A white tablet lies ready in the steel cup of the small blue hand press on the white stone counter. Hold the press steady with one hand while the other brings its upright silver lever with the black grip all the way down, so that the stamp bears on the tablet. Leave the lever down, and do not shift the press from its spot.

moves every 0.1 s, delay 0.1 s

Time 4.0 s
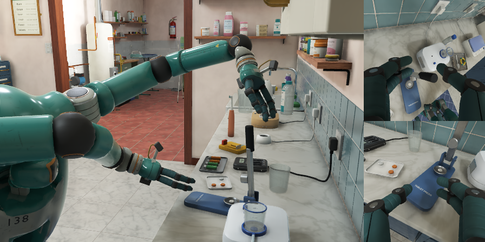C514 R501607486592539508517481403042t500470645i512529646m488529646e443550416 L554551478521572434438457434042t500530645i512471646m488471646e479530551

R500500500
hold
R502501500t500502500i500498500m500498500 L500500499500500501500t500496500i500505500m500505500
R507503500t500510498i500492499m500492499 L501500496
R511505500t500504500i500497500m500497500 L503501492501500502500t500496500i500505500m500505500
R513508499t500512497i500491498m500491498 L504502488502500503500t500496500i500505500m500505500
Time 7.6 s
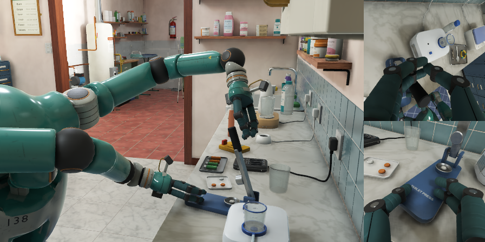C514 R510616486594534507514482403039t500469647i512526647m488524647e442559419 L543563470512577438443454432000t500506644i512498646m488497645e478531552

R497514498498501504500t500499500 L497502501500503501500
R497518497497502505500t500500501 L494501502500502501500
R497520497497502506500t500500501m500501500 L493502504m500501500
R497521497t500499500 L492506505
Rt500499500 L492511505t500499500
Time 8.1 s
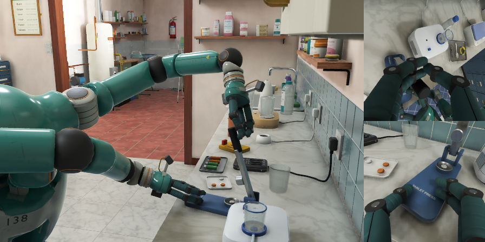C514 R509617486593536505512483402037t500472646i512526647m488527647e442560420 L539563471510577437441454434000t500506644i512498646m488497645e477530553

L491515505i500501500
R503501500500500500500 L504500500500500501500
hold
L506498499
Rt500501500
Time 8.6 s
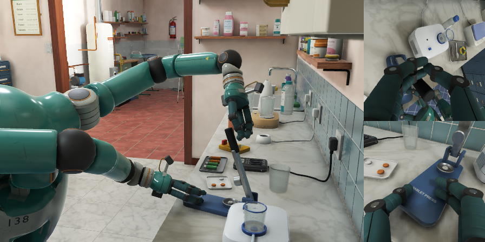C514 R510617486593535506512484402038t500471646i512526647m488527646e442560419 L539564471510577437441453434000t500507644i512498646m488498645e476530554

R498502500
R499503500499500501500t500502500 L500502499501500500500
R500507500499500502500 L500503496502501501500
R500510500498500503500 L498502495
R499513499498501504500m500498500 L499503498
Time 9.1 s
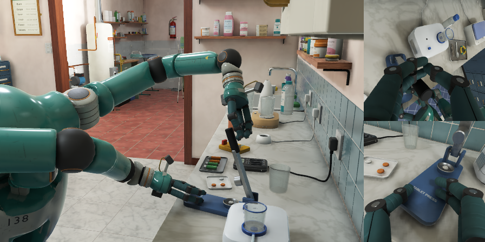C514 R510617486593536505512483402036t500473646i512526647m488527647e442559420 L538564471509578438441454434000t500506644i512498646m488498645e476530554

R499514499
hold
Rt500499500 L502502500
Rm500497500
hold
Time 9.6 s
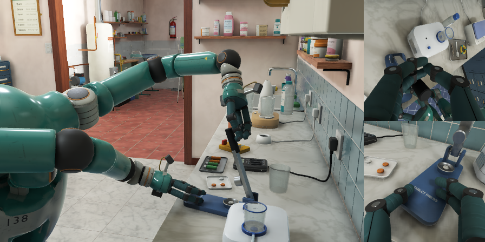C514 R510617486593536504511483402036t500473645i512526647m488527647e441560420 L538565470509578438441454434000t500506644i512498646m488498645e476530554

Rm500496500 Lm500501500
hold
Rt500499501 L503502500
L504502500
hold
Rm500496499
hold
Rt500498501
Rm500495499 L499504502
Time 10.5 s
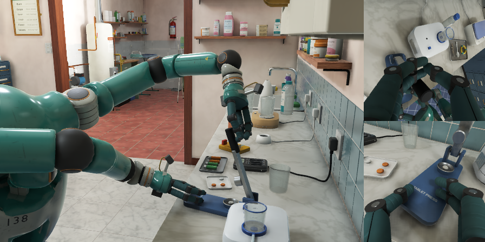C514 R510617486593536504511483402036t500473645i512526647m488527647e441560420 L538565470509578438441454434000t500507644i512498646m488498646e477531554

L495507505
L491509507
L487512509
L483516512501501503500
L481519514501501504500
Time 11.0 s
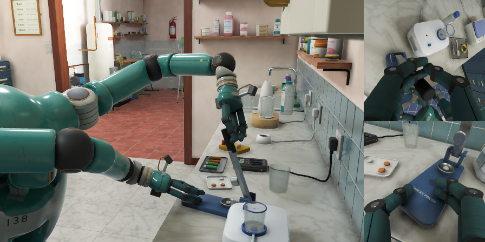C514 R509617487593536505512483402036t500472645i512526647m488525646e441560420 L534567472510577437441454434000t500507645i512498646m488500645e473529556

R503515498 L479521514501501506500
L478522513501502507500
Rm500499501 L479524512501502508500m500496502
L480525512501502509500t500498499
Rm500500502 L481526511501502510500
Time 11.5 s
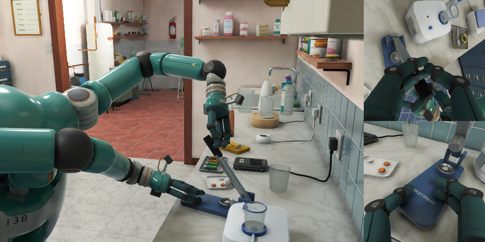C514 R509617487593536505512483402035t500472645i512526647m488524646e441560420 L524574478502578437444449435000t500508645i512498646m488502644e466527561

L482528509501502511500m500495502
Rm500501502 L484529509500501511500t500498499
L485530508500501511500
Rm500502502 L486531507500501511500t500499499
L487532507500502511500
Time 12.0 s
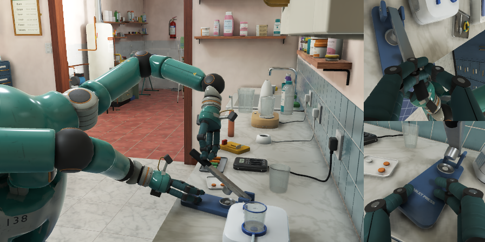C514 R509617487593536504511482402035t500473645i512526647m488524646e441560421 L516585483488577438452440436000t500508645i512498646m488502643e464527562

L489531505500501509500
Rm500503502 L491530504501501507500m500493503
L492527503500501506500
L494523502500500505500
Rm500504502 L496517501t500499499
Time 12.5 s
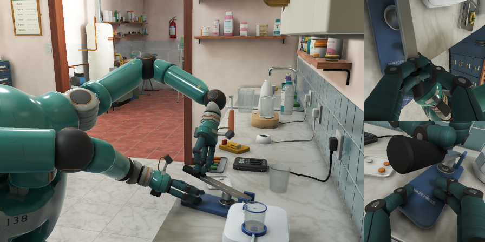C514 R509617487593536504511482402035t500473645i512526647m488525646e441560421 L512596485478575438458435437000t500509645i512498646m488504642e466529561

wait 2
Rm500505502 Lm500491504
hold
R504515497498499503500 L499509499t500499500
R505515496498497503500m500506502 L502510498
R507515496499495504500t500497501m500505501 L505510497m500490504
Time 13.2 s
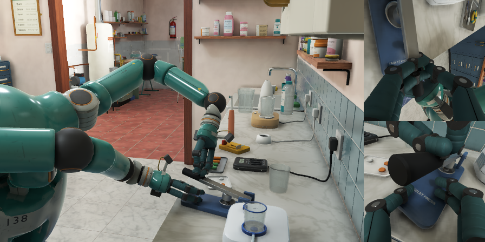C514 R509617487593536506513482402035t500474645i512526647m488526647e441560420 L511597486477575438459435436000t500510644i512499646m488504642e467529561

R508515496499495504500 L507511497i500499500
R507515497498495503500 L508511498t500499499
R505515498498496503500t500495502m500501501 L507511500
R504514498498497503500t500493502 L505510500
Rm500499500 Lm500487506
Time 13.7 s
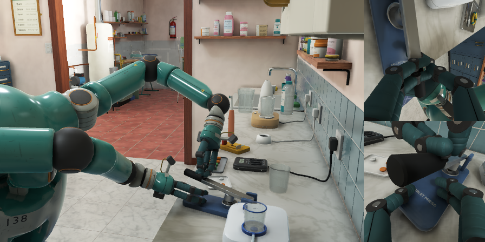C514 R511617486592536513520482404035t500476645i512526647m488530647e443558416 L514598485476575438460434436000t500511644i512501644m488506640e470531559

Rt500492502m500498500
Rm500497499
Rt500491502 Lt500499500
Rt500491502m500496499 L501513501
Rt500490502m500495499 L499517501
Rt500490503 L499519502
Rt500490503m500495499 L499517501
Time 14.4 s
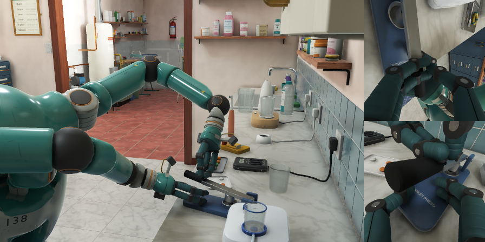C514 R511617486592536514522482404036t500475645i512526647m488529647e443558415 L514600485477575438460434436000t500512644i512502644m488506640e470531559

Rt500489503m500494499 L499516501m500486506
Rm500494499 L500514501
Rm500494499
Rt500489502m500494499
L500510500
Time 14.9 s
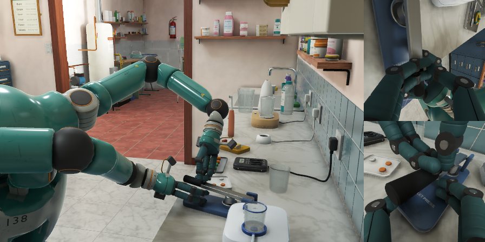C514 R511617486592536514522483404036t500474645i512526647m488527647e443558415 L513602485477575438459434436000t500512644i512503643m488506640e470531559

R501515501498500503500t500489502
hold
hold
hold
hold
hold
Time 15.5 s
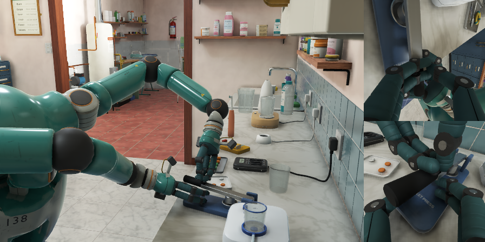C514 R512617485592536514521483404036t500472645i512526647m488526646e443558415 L513602485477575438459434436000t500512644i512503643m488506640e470531559

Rm500496500 L500511500
Rt500491502
hold
Rm500497500 Lm500486506
hold
Rt500492502
R500514501t500487502i500505500m500502500 L500509500t500499500i500495503
R500510501t500477501i500513500m500512500 L501501500t500506501i500488504m500479507
R499506501t500466499i500521500m500524500 L501492501t500517501i500477504m500472507
R497503501t500462498i500518500m500524500 L503487503t500524501i500475503m500461506
R493501502t500465496m500514500 L503485505i500477501
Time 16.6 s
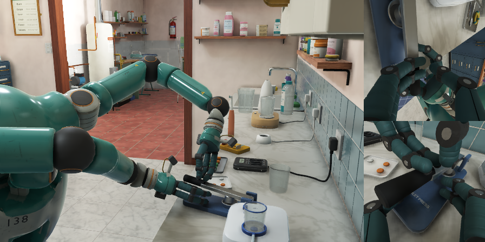C514 R512616485592537514521483404063t500460646i512540647m488540647e443557414 L513600485476575438460434436014t500521645i512490646m488491644e469531560

R489503502498498502500t500474495m500504499 L503483509t500510500i500484500m500473502
R484504500498497501500t500485496 L504480513t500502500m500482501
R476503496498496501500t500494499 L505478515m500497500
R468502493497495501500t500501500 L504479517t500498500m500504500
R467499491497494501500t500506502 L504480518i500499500m500507500
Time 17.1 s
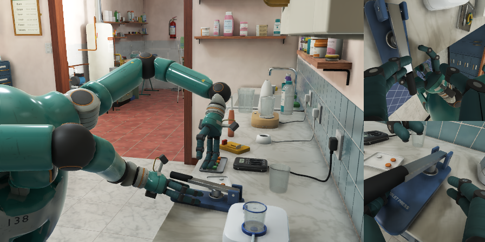C514 R503615484591539518526483405099t500432642i512548647m488548646e444554411 L515589492476575438460434436052t500535646i512470647m488462647e465528561

R468495488498494501500t500510502 L504481518
R472489483499494500500t500512503e501477483 L503482519t500499500m500503500e494500504
R476485480500494500500t500512502e499466486 L503483520t500499500
R479483479500494500500t500510501e496458491 L504483520m500502500
R482483479500495500500e493453496 L503485519t500499500
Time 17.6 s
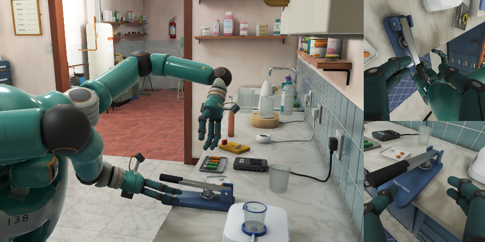C514 R488609475588539528537482409084t500446645i512548647m488548646e445543402 L517578502476575438460434436047t500533646i512470647m488468647e461526563

R488486483500496500500e490455505 L503488515t500498500
R493491489e490464512 L502492510
R497496494499499500500e493480510 L501497505t500499500
R499500498e497492504
R500501500500500501500
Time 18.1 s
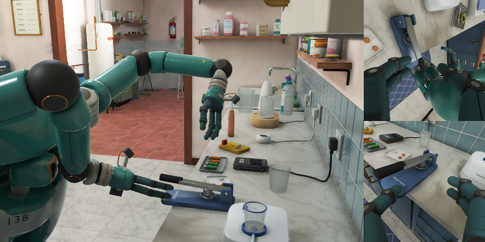C514 R483603469586539532542481411080t500451645i512548647m488548646e441523404 L518572509476575438460434436045t500532646i512470647m488469647e460525564

R500501500
hold
L500500500
hold
hold
R500502500
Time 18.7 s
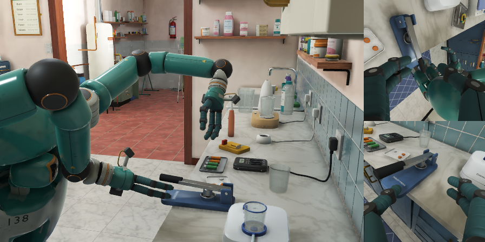C514 R483603469586539532542482411080t500451645i512548647m488548646e441522404 L518572508476575438460434436045t500532646i512470647m488469647e460526564

hold
hold
hold
L501502495502499497500t500508500i500492500m500493500
L502504489504497494500t500511500i500488500m500489500
R500500500 L503508482506494490500
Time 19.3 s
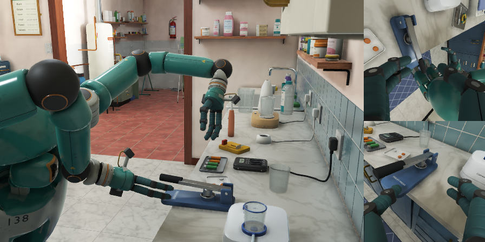C514 R483604469586539532542482411080t500451645i512548647m488548646e441523404 L518573508478576439459436435047t500533646i512469647m488468647e460525564

Re499497502 L503513477508491487500
L503516477508490486500
L504519478508490486500
L504521480508491486500t500501500
L504523482509490485500
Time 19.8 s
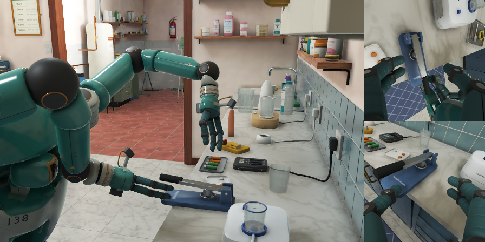C514 R483604469586539532542482411080t500451645i512548647m488548646e440522405 L521580496505586449458455421067t500542646i512458647m488458647e455523565

L504524485509490485500
L504525486508491486500
L505526487508491486500
L506527489508490485500
L507527491508490485500
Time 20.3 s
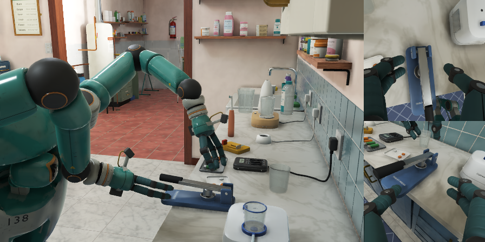C514 R483604469586539532542482411080t500451645i512548647m488548646e440522405 L524592489533588465463478410068t500543646i512458647m488458647e458521563

L508527492508491486500
L509525493506492488500
L509523495504494492500
L508519497502497496500
L507515498
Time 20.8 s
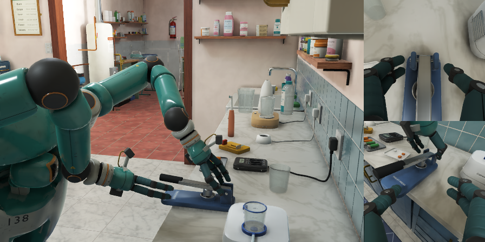C514 R483604469586539532542482411080t500451645i512548647m488548646e440522405 L528607484558580484476498403068t500543646i512458647m488458647e472532558

L505511499
L503507500
L502503500
hold
hold
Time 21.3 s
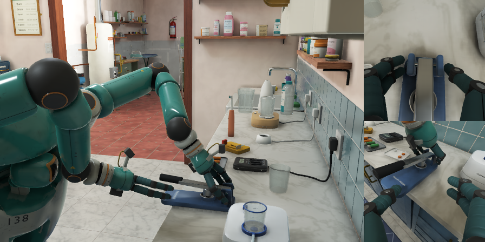C514 R483604469586539532542482411080t500451645i512548647m488548646e440522405 L531613484560579486477500403068t500543646i512458647m488458647e476536556

hold
hold
L499500500
L498499500
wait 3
L501500500t500493500i500508500m500507500
Lt500488500i500512500m500512500
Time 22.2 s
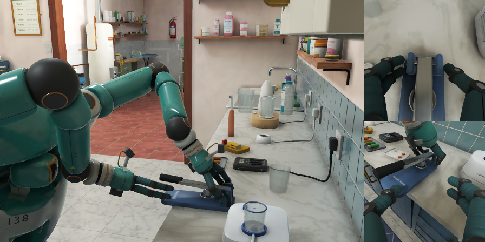C514 R483604469586539532542482411080t500451645i512548647m488548646e440522405 L531613484560579486477500403068t500543646i512458647m488458647e476536557

Lt500488500i500512500
Lt500496499i500503499m500503499
Lt500487497i500510498m500510498
Lt500476492i500518495m500518495
Lt500470489i500523493m500523493
L501500500t500472490i500522494m500522494
L503499498500501499500t500472490i500523494m500522494
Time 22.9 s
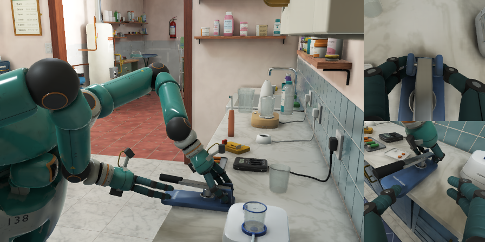C514 R483604469586539532542482411080t500451645i512548647m488548646e440522405 L531613484560579486477500403046t500532645i512469646m488469646e476536556

L506499495500503499500t500473491
L511499491500505500500i500522494m500521494
L515499488500506500500t500474492i500521495m500521495
L516499487500506500500m500520495
L516499488500506500500
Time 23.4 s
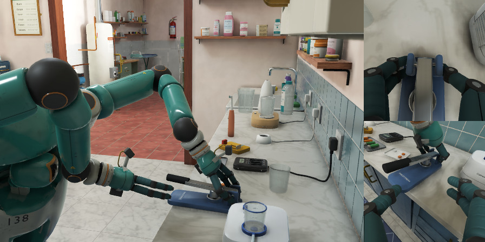C514 R483604469586539532542482411080t500451645i512548647m488548646e440522405 L537613479559579482470501405046t500532645i512469646m488469646e478539555

L516499488500506500500
L515499488500506500500
L513500488499506500500
L512500490499505499500t500475492i500520495
L509500493500504499500e505502494
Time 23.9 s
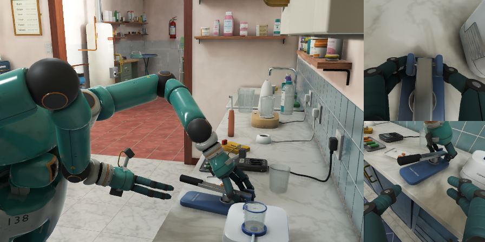C514 R483604469586539532542482411080t500451645i512548647m488548646e440522405 L545613473556579475459500409046t500532645i512469646m488468646e482543552

L506500495e503499496
L503500497500501500500
hold
hold
hold
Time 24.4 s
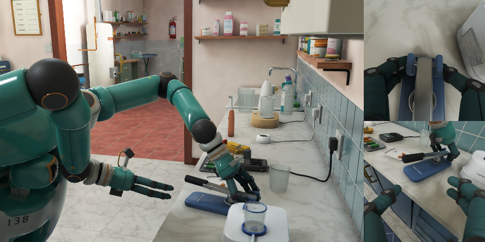C514 R483604469586539532542482411080t500451645i512548647m488548646e440522405 L547613471556579473456501410047t500532645i512468646m488468647e484544550

Lt500481495i500515497m500515497
Lt500494499i500505499m500505499
Lt500501500i500499500m500499500
Lt500502500i500498500m500498500
Lt500503500i500497500m500497500
Lt500504500i500496500m500496500
Lt500511500i500489500m500490500
Li500491500
Lt500507500
hold
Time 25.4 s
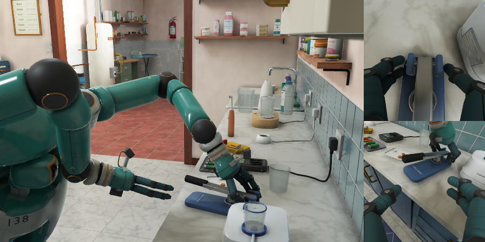C514 R483604469586539532542482411080t500451645i512548647m488548646e440522405 L547613471556579473456501410069t500544645i512458646m488458647e484543550

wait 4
L500499501
L498494501
L496488502
L494479504
L492472506
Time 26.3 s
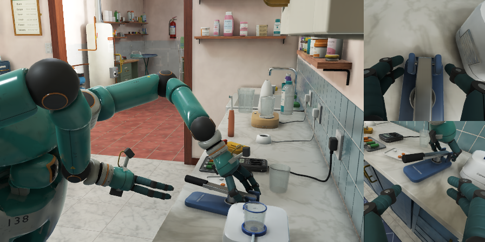C514 R483604469586539532542482411080t500451645i512548647m488548646e440522405 L546610471556579473457500410071t500545645i512457646m488456646e483542551

L490467509
L489463512
L488462514
L488463515
L488464517
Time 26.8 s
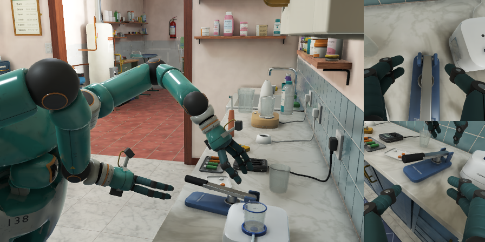C514 R483604469586539532542482411080t500451645i512548647m488548646e440522405 L541594476556578473457500410071t500545645i512457646m488456646e473531557

L488466518
L490474514
L494482510
L497492505
hold
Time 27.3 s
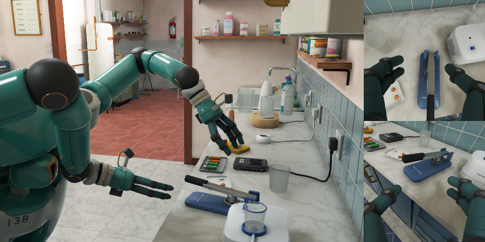C514 R483604469586539532542482411080t500451645i512548647m488548646e440522405 L534576485556578473456500410071t500545645i512457646m488456646e461523562

hold
L501500500
hold
hold
hold
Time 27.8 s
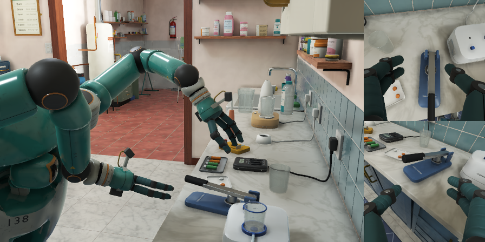C514 R483604469586539532542482411080t500451645i512548647m488548646e440522405 L534575485556579473456500410071t500545645i512457646m488456646e460523562

hold
hold
hold
hold
hold
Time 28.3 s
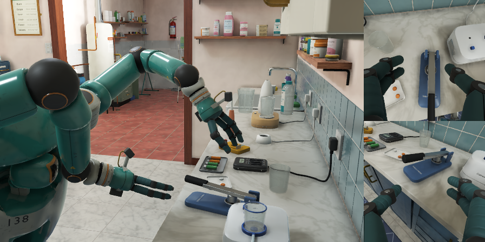C514 R483604469586539532542482411080t500451645i512548647m488548646e440522405 L534576485556579473456500410071t500545645i512457646m488456646e460523562

hold
hold
hold
hold
hold
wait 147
done
